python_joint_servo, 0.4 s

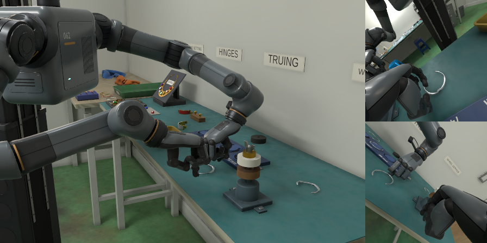R joints -9 45 -27 134 11 -49 19, 480 -157 79, 32 5 -95, 82 49 30, 0, tips 23 44 81, 24 48 124, 6 44 75, -13 40 67. L joints 65 36 -72 78 113 -82 -96, 510 42 26, 1 -1 -100, 81 58 0, 7, tips 17 -30 107, 25 -62 109, 6 -44 75, -13 -40 67. Torso joints 653. Camera 583 -932 433, -16 95 -27, 99 17 -1
right.servo_j([-0.162, 0.780, -0.480, 2.346, 0.198, -0.847, 0.335])
right.gripper.move(0.000)
right.move_thumb(0.023, 0.044, 0.081)
right.move_index(0.024, 0.048, 0.124)
right.move_middle(0.006, 0.044, 0.075)
right.move_ring(-0.013, 0.040, 0.067)
left.servo_j([1.138, 0.627, -1.249, 1.369, 1.966, -1.423, -1.679])
left.gripper.move(0.007)
left.move_thumb(0.017, -0.030, 0.107)
left.move_index(0.025, -0.062, 0.109)
left.move_middle(0.006, -0.044, 0.075)
left.move_ring(-0.013, -0.040, 0.067)
torso.move(0.653)

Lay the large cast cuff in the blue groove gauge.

right.servo_j([-0.162, 0.780, -0.479, 2.345, 0.199, -0.846, 0.335])
right.move_thumb(0.024, 0.044, 0.080)
right.move_index(0.024, 0.047, 0.124)
right.move_ring(-0.013, 0.041, 0.066)
left.servo_j([1.129, 0.614, -1.256, 1.355, 1.951, -1.422, -1.695])
left.move_thumb(0.017, -0.029, 0.107)
left.move_index(0.026, -0.062, 0.109)
